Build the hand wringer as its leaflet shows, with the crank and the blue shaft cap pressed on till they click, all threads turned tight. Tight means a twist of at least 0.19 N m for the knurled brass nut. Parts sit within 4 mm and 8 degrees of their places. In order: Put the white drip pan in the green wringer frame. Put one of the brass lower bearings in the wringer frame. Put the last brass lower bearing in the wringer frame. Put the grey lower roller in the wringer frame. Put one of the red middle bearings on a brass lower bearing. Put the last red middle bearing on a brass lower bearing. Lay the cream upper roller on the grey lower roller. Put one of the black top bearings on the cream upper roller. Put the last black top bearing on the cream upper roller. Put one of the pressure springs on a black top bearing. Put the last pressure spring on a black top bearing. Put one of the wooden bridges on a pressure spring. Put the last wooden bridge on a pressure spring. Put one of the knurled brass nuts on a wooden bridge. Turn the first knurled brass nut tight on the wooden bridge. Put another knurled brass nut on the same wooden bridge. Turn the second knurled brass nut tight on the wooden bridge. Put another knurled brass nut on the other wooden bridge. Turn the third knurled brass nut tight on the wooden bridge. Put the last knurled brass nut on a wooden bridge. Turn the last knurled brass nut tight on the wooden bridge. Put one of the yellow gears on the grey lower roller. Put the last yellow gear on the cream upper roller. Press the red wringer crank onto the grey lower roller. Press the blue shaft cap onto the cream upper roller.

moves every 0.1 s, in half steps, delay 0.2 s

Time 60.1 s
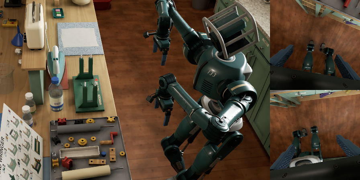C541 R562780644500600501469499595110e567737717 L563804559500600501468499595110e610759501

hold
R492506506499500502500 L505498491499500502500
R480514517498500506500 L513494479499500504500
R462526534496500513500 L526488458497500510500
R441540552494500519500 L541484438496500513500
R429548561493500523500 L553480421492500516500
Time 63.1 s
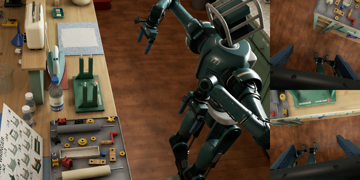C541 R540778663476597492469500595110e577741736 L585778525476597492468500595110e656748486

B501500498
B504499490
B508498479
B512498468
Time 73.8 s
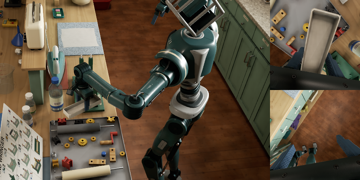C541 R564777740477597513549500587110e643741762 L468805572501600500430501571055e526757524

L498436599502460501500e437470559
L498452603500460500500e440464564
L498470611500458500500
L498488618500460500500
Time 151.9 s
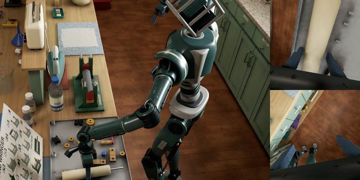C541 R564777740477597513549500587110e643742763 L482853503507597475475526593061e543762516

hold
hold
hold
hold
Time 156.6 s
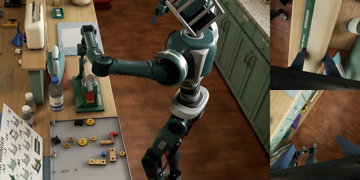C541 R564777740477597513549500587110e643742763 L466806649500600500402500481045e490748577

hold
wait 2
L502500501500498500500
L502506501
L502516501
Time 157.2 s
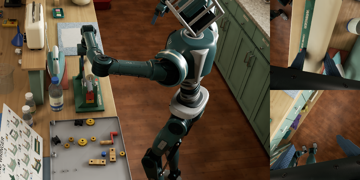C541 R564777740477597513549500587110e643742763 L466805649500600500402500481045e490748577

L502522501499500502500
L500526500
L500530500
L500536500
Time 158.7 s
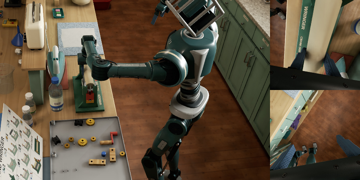C541 R564777740477597513549500587110e643742763 L466821649499600500402499480045e490755578

L500506500
L502506501
L502508501
L501508498
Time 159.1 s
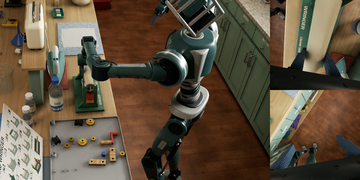C541 R564777740477597513549500587110e643742763 L466822649499600500402499480045e490756578

L501506498
L500506500e499498502
L500506500e499500504
L500506500501500498500e499500504
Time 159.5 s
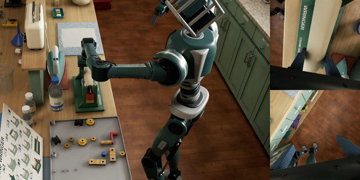C541 R564777740477597513549500587110e643742763 L466825649500600500402500480045e490757578

L502508501
L502506501
L500506500
L500506500
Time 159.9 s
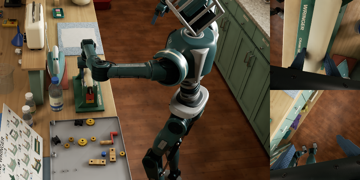C541 R564777740477597513549500587110e643741763 L466827649500600500402501480045e490757579

L500506500
hold
L500496500
hold
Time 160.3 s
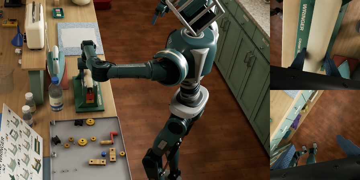C541 R564777740477597513549500587110e643741763 L466829649500600500402500481045e490758579

hold
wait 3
L500500500500500500510
L500500500500498500509
hold
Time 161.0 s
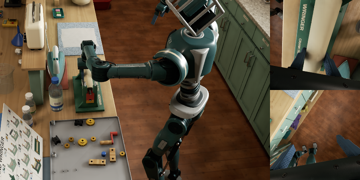C541 R564777740477597513549500587110e643741763 L466829649500600500402500481045e490758579

hold
L501496498
L501484498
L499464496
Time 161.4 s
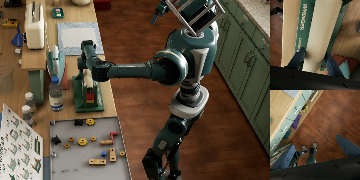C541 R564777740477597513549500587110e643741763 L466829649500600500402500480054e490758579

L497444490
L492434474498498499500
L487432447498494499500
L480436423499490502500
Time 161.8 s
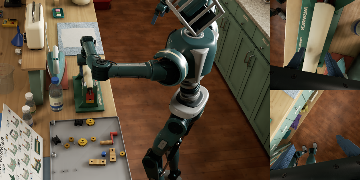C541 R564777740477597513549500587110e643741763 L466819648500600500402500480054e490755577

L474442409500488500500
L471446401500486500474
L469448398498486499500
L470460397498488499500
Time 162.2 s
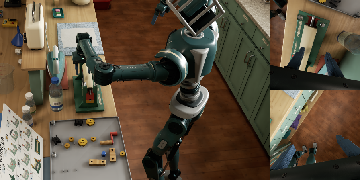C541 R564777740477597513549500587110e643741763 L461806631500600500404500472054e493750564

L469482394500488500500e534498438
L470510397500486500500e535504442
L471538401498486499500
L471558405498486499500
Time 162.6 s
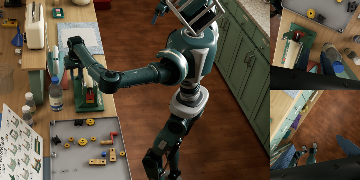C541 R564777740477597513549500587110e643741763 L454799608500600500407500463028e500749550

L472568408500486500500
L472570408500486500500
L472570408500486500500
L472572410500488500500
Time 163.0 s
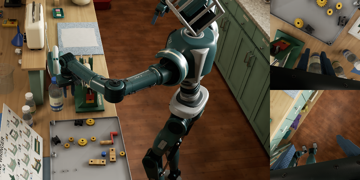C541 R564777740477597513549500587110e643741763 L448812587501600500412501453028e506753541

L472572410499488502500
L473570412499486502500
L476566416500486500500
L478556429500490500500
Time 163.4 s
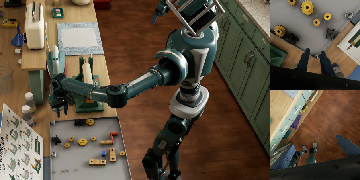C541 R564777740477597513549500587110e643741763 L442828567500600500416500445028e510757537

L483540450499494502500
L491524471499496502500
hold
L499502497
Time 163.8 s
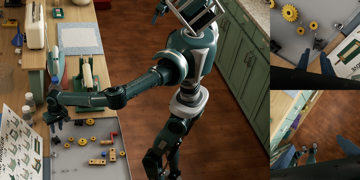C541 R564777740477597513549500587110e643741763 L438838553500600500420500439028e509760538

hold
L500500500
L500504500
L498512499
L496526501
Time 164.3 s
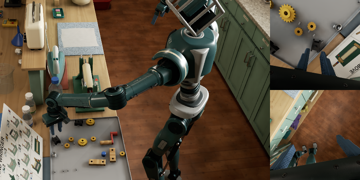C541 R564777740477597513549500587110e643741763 L438839552500600499421500439028e509761538

L494542500502500501500
L494548500
L496542499
L499530502e489504513
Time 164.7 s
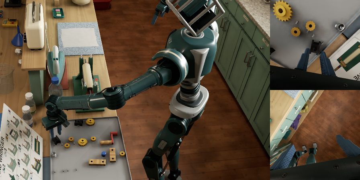C541 R564777740477597513549500587110e643741763 L437846552500600500421500439028e507763540

L500518500e490500509
L497508501500500500500e498500506
hold
hold
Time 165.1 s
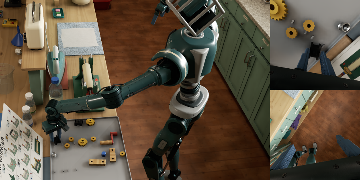C541 R564778740477597513549500587110e643741763 L437851552500600500421500439028e505764543

L500502500500500500472
hold
hold
hold
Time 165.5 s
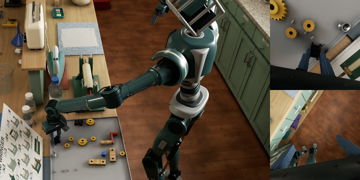C541 R564777740477597513549500587110e643741763 L437851552500600500421500439020e505765543

hold
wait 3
L501494498
L502482501
L501458509500504500500
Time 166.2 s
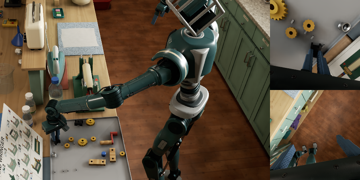C541 R564777740477597513549500587110e643741763 L437851552500600500421500439012e505765543

L503438522500512500500
L508424545500524500500
L513420566500534500500
L516420582500540500500
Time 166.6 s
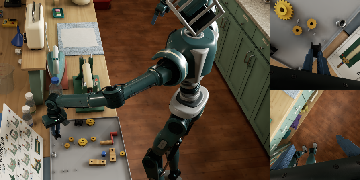C541 R564777740477597513549500587110e643741763 L438841556500600500417500444012e507761540

L518422589500546500500
L517422593500548500500
L516422594501548498500
L519422593499548497500
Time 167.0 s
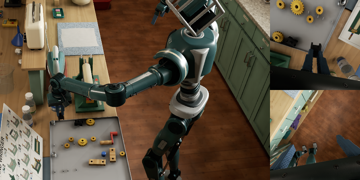C541 R564777740477597513549500587110e643741763 L441824574499600500404499473012e508757539

L519424593498548499500e475470536
L517424593500546500500
L517422593500546500500
L517424591500548500500
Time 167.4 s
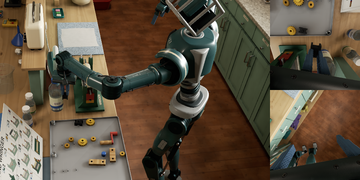C541 R564777740477597513549500587110e643741763 L445807594500600500400500509012e503752545

L519426593500548500500
L519434598501546498500
L517448603501546498500
L519474610500548500500
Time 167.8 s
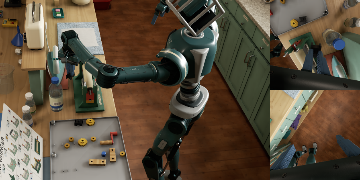C541 R564777740477597513549500587110e643741763 L449791615500600500410500543012e498746555

L520498613500548500500
L522518615502548501500
L522532615502548501500e487500587
L520536615502546501500
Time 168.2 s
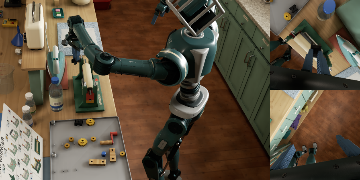C541 R564777740477597513549500587110e643741763 L453786639501600500431501572012e492742573

L520536613502546501500
L521538611500546500500
L520534602500542500500
L514526577502530501500
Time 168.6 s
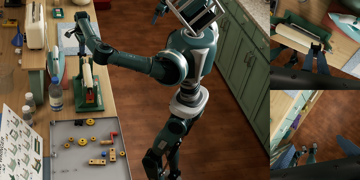C541 R564777740477597513549500587110e643741763 L458794664500600500460500592012e490744593

L508516549502520501500
L503506522
L502502507
hold
